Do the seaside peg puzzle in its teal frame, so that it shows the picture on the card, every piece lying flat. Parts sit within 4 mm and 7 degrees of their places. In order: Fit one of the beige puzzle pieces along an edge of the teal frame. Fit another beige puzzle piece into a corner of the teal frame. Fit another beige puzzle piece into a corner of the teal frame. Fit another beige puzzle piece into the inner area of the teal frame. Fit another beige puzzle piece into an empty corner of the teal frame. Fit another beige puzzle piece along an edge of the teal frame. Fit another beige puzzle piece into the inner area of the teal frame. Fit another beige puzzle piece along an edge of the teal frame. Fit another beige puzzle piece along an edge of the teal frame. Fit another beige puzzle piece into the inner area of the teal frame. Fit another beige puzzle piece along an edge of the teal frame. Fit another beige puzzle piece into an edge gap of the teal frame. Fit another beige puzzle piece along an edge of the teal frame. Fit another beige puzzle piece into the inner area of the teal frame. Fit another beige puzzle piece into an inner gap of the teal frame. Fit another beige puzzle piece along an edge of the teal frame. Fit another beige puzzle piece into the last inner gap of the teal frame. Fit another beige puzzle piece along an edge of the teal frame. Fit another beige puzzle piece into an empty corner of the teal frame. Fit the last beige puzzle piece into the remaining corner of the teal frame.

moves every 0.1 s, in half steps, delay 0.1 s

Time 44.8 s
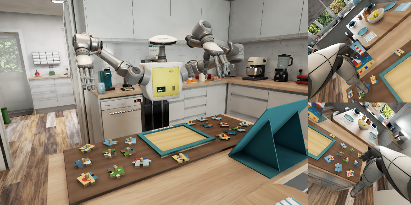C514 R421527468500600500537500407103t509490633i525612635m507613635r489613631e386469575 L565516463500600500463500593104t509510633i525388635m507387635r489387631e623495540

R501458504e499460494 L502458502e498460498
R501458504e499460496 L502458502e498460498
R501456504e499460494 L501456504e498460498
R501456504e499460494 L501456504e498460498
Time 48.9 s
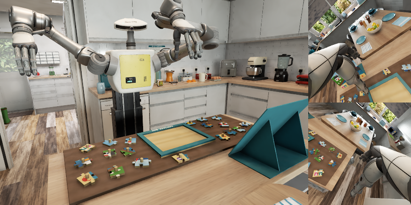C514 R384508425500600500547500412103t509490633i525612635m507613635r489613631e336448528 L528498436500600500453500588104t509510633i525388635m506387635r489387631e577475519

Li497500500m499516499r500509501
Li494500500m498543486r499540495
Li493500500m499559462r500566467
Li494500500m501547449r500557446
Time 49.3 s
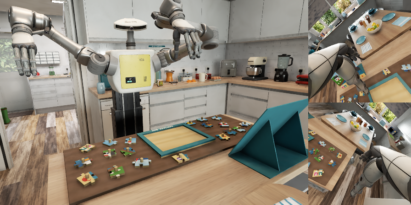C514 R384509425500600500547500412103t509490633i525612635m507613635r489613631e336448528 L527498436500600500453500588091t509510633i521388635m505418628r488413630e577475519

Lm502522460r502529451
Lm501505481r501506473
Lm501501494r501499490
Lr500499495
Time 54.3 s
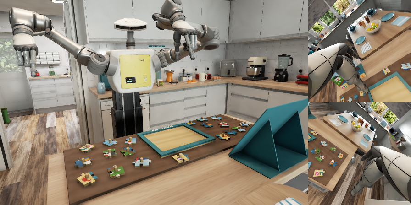C514 R386511426500600500550500414064t509495634i516604636m507547580r489543572e336449526 L529501439500600500457500590065t509505634i516395636m507453580r489456572e582478523

R553564528500470500500t502509499i500491499 L539568574499528502500t502491499i500509499
R555566529498468499500t502509500i500491500 L540570577499530502500t502491500i500508500
R555568527498466499500t502509500i500490500 L540572577502530501500t502491500i500509500
R555568527500466500500t502510500i500489500 L538572576502530501500t502490500i500510500
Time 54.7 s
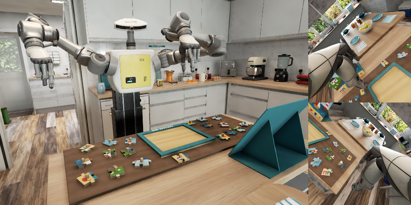C514 R397525431500600500569500427046t511507634i516592635m507547580r489543572e334453520 L537515454500600499476501597047t511493634i516407636m507453580r489456572e598490538

R553568526500468500500t502511500i500489500 L536572576502530501500t502489500i500511500
R553568526501468498500t502510500i500489500 L538570576502530501500t502490500i500511500e549540598
R555568529501468498500t501509500i500489500 L540570577502530501500t501491500i500511500
R555566529500468500500t501507500 L540570577499530502500t501493500i500511500
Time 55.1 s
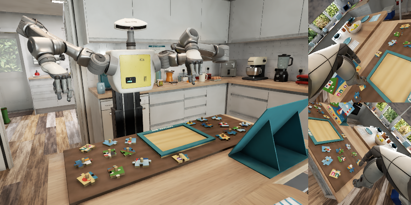C514 R408540436500600500584500446027t513519634i516578636m507547580r489543572e333460509 L544530469501600500498500600028t513481634i516421636m507453580r489456572e608499559

R553566526500468500500t501507500i500495500 L539570574499530502500t501493500i500506499
R555568527500466500500t502509500i500496500 L539572574502530501500t501492500i500505499
R553568526500468500500t500501500i500495499r500500499 L539572574502528501500t499500500i500504499r500500499
R553568526500468500500t500502499i501493498m500500497r500500497 L538572576502528501500t499499499i500506499m500500497r500500497
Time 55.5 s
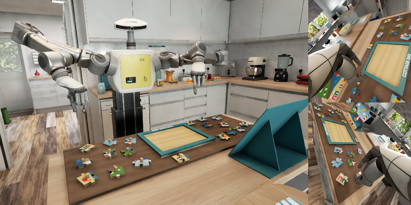C514 R420555441500600500595501468014t515529634i517571636m507547580r489543572e333470496 L553546484500600500520500598015t515472634i517429635m507453580r489456572e613505582

R553568528500468500500t500500501i500499500m500500501r501500500 L538570576500530500500t500499500i500500501m500501500r500501500
R555568529499466498500t500503501m500500501r500500501 L539570574500530500500t501496500i500499501m500500501r500500501
R553566526499468498500t500503501i499503501 L539570574502530501500
R554566524500468500500t500504499i500497499m500500499r500501500 L536572576502530501500t500499500i500501500
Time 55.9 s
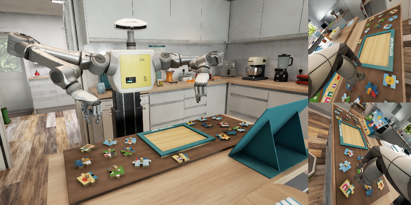C514 R431570446500600500600500492012t515529635i517569635m507547580r489543571e335486482 L561561500501600500541500591013t515471634i517431636m507453580r489457571e613503603

R552566524500468500500t500502499i499500500m500501500 L537572574499530502500t500496499i500505498m500500498r500500498
R547562525498470499500t500501500m500500501 L537570574500528500500t500499501i499500500m499500500r500500499
R534544519498480499500m500500501 L537568572502528501500t500497499i500503499m500500499
R520524511500488500500i500501500r500499501 L534564569502528501500t500498500i500502500m500500497r500500498
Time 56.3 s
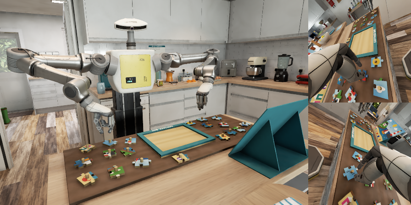C514 R442583451500600500599500514010t515532634i516569635m507547580r490544571e341502472 L569576515500600500559500580009t515468634i517433635m506453579r489456570e610498615

R507510506 L524546552500520500500t500501500i500498500m500500501r500500501
L513526530501512498500t500501501
L505510514
L501502504
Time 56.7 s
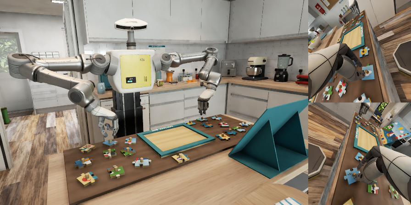C514 R444586452500600500598500517010t515532635i517569635m507547581r489543572e342504471 L574585524500600500569500572010t515468634i517432635m507453580r489456571e609497618

R499498502
hold
hold
hold
L498498501
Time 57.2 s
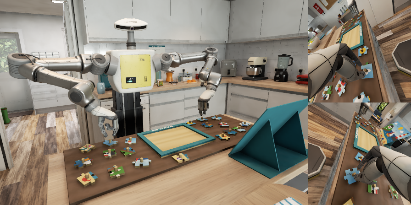C514 R444586452500600500598500517010t515532635i517569635m507547581r489543572e342504471 L574585524500600500569500572010t516468634i517431635m507453581r489456571e609497618

R497496503
L498498501
hold
hold
R498514501 L497512503
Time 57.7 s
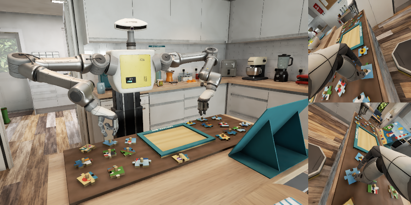C514 R443585452500600500599500517010t515532635i517569635m507547581r489543572e341504471 L573585524500600500569500572010t516468634i517431635m507453581r489456571e609497618

R498528499 L495526503500502500500
R499530502 L495528503
R500520500t501503500i500499500 L498522501t500497500
R498512501t501506500i500496500 L499514502t501494500i500503500
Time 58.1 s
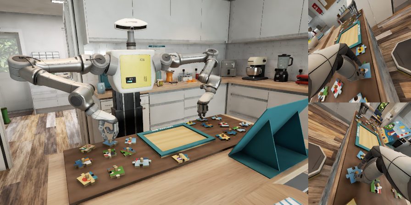C514 R443591452500600500599500517009t516532635i517569635m507547581r489543572e342507471 L573591525500600500570500571009t516467634i517431635m507453581r489456571e610501617

R498508501 L499506504
Rt501505500i500495500 L499502504t501495500i500503500
Rt501505500i501495500 L499500502t501495500i500504500
R499498502t501505500i501495500
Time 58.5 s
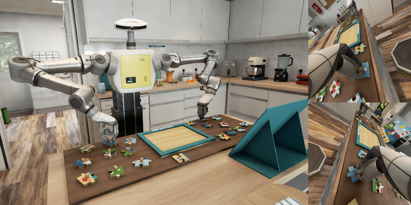C514 R443592452500600500599500517001t517538635i517564636m507547581r489543572e342508471 L573592525500600500570500572001t517461635i517434635m506453581r489456571e610501617

Rt500502499i500498499r500500499 Li500502500
Rt500505498i500495498m500500497r500501497 Lt500496499i500503499m500500499r500500499
Rr500500497 Lt500496498i500504498m500500496r500500497
R499494502t501507498i501494499m500500496r500500497 L499494502t501494498i501506498
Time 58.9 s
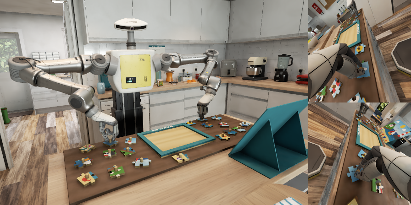C514 R443592452500600500599500517000t517539634i517563635m507547578r489544569e342508471 L573592525500600500570500571000t517460635i517435635m507453579r489456570e610501617

R499488502m500500497r500500497 L499488502m500500496r500500497
R499480502m500500497r500500497 L498480501i501505499m500500497r500500497
R499476504m500500497r500501497 L498478501m500500497r500500497
L498484501
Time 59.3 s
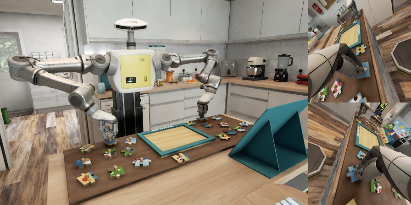C514 R443589452500600500598500517000t517539634i517563636m507547575r489544566e342506471 L573589525500600500570500572000t517459634i517436635m507453575r489456566e610499617

R498494501 Lt500494499m500500498r500499498
hold
R500498500 L499498502
hold
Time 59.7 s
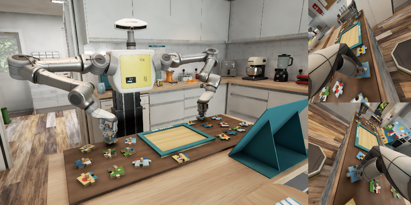C514 R443588452500600500599500517000t517539634i517563636m507547574r489544565e342506471 L573588525500600500570500571000t517459635i517435635m507452573r489455564e610499617

hold
L499486502
L498474499
L495466488500508500500e503488488
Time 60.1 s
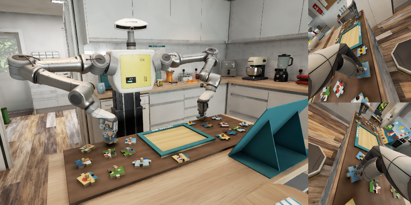C514 R443588452500600500599500517000t517539634i517563636m507547574r489544565e342506471 L573585525500600500570500571000t517459635i517435635m507452573r489455564e609497618

L491466471500520500500e511502468
L484470436500540500500e521536419
L475478407500560500500
L468484386502574501500
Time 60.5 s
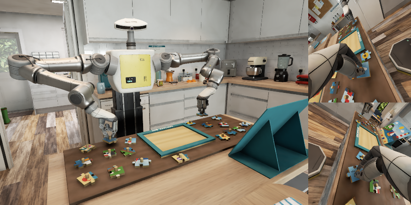C514 R443588452500600500599500517000t517539634i517563636m507547574r489544565e342506471 L570580512500600500587500550000t517459635i517435635m507452573r489455564e613503603

L467486382502578501500
R498498501 L464490383500578500500
L464496385500576500500
L466502384501576498500e441532313
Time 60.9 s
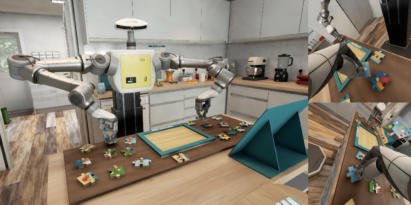C514 R443588452500600500599500517000t517539634i517563636m507547574r489544565e342505471 L563578487499600501600501495000t517459635i517435635m507452573r489455564e610517565

L466506384501576498500e420520316
L468512386499574498500e401514323
L472516395499568498500e390510343
L480520427499550498500e408506387
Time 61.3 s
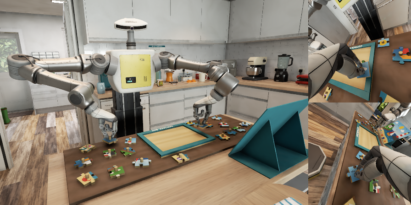C514 R443588451500600500599500517000t517539634i517563636m507547574r489544565e341505471 L555580463499600501583502444000t517459635i517435635m507452573r489455564e590520529

L488522460499530496500
L500524485
L504522499499504498500
L503518503
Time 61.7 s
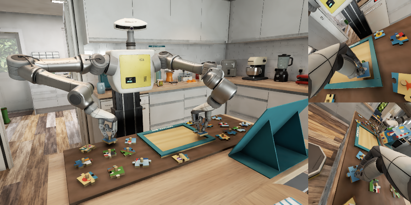C514 R443588452500600500599500517000t517539634i517563636m507547574r489544565e341505471 L554585457500600502574501433000t517459635i517435635m507452573r489455564e582522520

L501512502
hold
hold
hold
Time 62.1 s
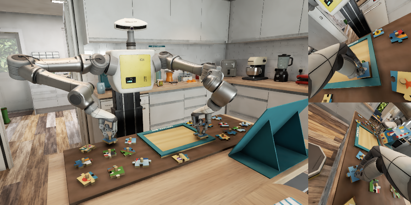C514 R443588452500600500599500517000t517539634i517563636m507547574r489544565e341505471 L554587456500600501574501433000t517459635i517435635m507452573r489455564e581523520

L501500504
hold
hold
L501498504
L503498505
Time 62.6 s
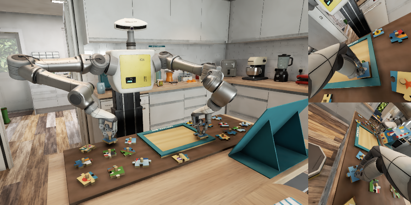C514 R443588452500600500599500517000t517539634i517563636m507547574r489544565e341505471 L554587457500600501574501433000t517459635i517435635m507452573r489455564e581523520

hold
hold
hold
L501500504
L501502502498498499500
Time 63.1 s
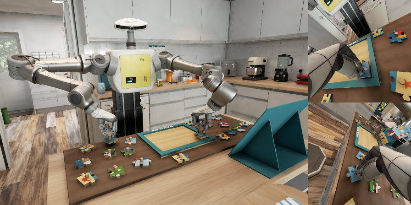C514 R443588452500600500599500517000t517539634i517563636m507547574r489544565e341505471 L554587457500600501574501433000t517459635i517435635m507452573r489455564e581523520

L501502502
L501502504
L499506504
L499510502
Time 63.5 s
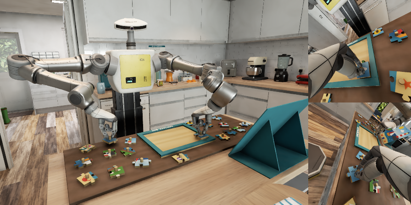C514 R443588452500600500599500517000t517539634i517563636m507547574r489544565e341505471 L554588457501600501575500433000t517459635i517435635m507452573r489455564e582524521

hold
hold
hold
L501498504
R501496504 Lt500496498i500504499
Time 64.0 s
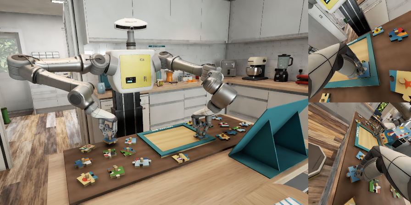C514 R443588452500600500599500517000t517539634i517563636m507547574r489544565e341505471 L554589457501600501575500433000t517459635i517435635m507452573r489455564e581524521

R501486502 L501504502t500499500i500501500
R503474503 L501508502499502502500t500501500i500499500
R514464502500494500500 L501508502
R532462502500488500500 L501504502t500501500i500499500
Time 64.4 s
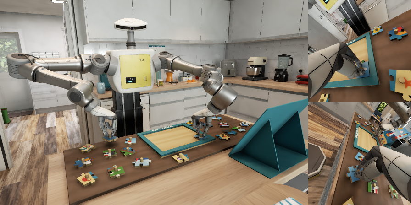C514 R444584452500600500598500519000t517539634i517563636m507547574r489544565e342503471 L554591457500600501574501433001t517461635i517434636m507452573r489455564e581525520

R570470502500478500500e551528447 L501498502t500501500i500499500
R603480502502468501500 L501492502t500503500i500496500
R622484501502460499500 L501490502t499507500i499494500m500500502r500501502
R626486500502458499500 L501490502t499507500i499495500r500501504
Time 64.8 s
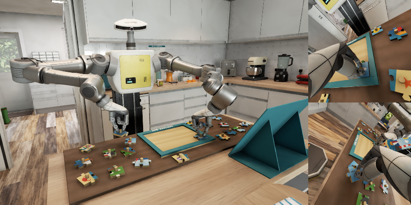C514 R463579451500600501592499540000t517539634i517563636m507547574r489544565e357512457 L554590456500600500574500433006t516463635i517431635m507452573r489456565e581525521

R626490502502458499500 L501486504i499498500m500499504r500501505
R627490504501458498500 L502478507500498500500t500502499i500501500m500500502r500500504
R627492504501458496500 L513470512500492500500i500502500m500500502r500500503
R626496502501460496500e656526464 L532470519500484500500m500500502e524482521
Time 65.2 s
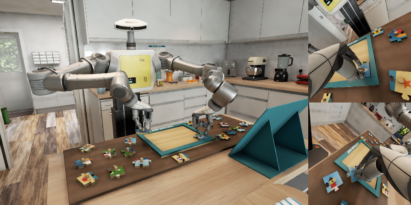C514 R490577451501600504575497566000t517539634i517563636m507547574r489544565e387522444 L556586457500600500576500435011t515468634i517429636m507452577r489456570e583523522

R626500502501460498500e659518477 L568474532500464500500m500500502e549482550
R628502502501458498500e666516490 L599482547500446500500m500500502e566488579
R627506504501458496500e670514505 L619488558499436502500m500500502e574494598
R628506502499460496500 L623492561499434502500e566492604
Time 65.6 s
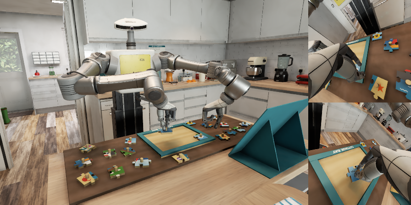C514 R520579450501600506548494588000t517539634i517563636m507547574r489544565e421525442 L578582467500600500595500470011t515468634i517430636m507453579r489456571e597520538

R622508501499462496500 L623498559498434499500m500500501e555494599
R610510500499464496500 L620506556498434499500e544496594
R577516499499474498500 L616512555500436500500e533500581
R543524501499484498500 L606514553500440500500e524500573
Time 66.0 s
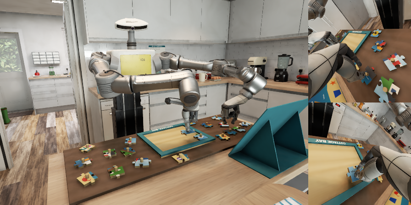C514 R540581451501600508527492596000t517540634i517563636m507547574r489544565e454524450 L601584477500600500599500512011t515468634i517430636m507453580r489456571e608518560

R515524498 L575510538500456500500e514498549
R499522498 L544504522499474498500e507502522
R494518498 L516500508501490498500
R496512499498500499500
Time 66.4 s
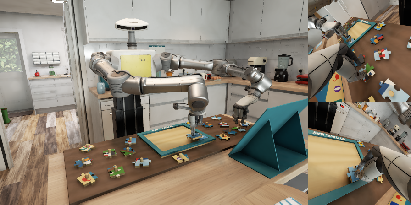C514 R543586450502600507525492597000t517540634i517563636m507547574r489544565e459526453 L613585482500600500594500534011t515468634i517430636m507453580r489456571e610517568

R498504501
hold
hold
hold
